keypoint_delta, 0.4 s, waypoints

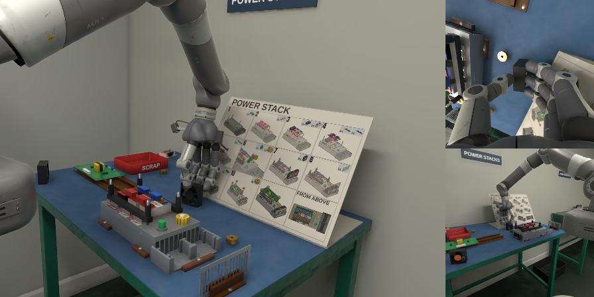R -63 325 936, -13 97 -21, 50 24 83, 21, tips 0 -24 175, 30 19 178, 0 20 178, -30 21 178. Base. Camera 391, 1 24 97, 100 -6 0

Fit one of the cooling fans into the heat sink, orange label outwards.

R498410428500508535499498497t500512496i500492498m500493498r500492498 B500500500
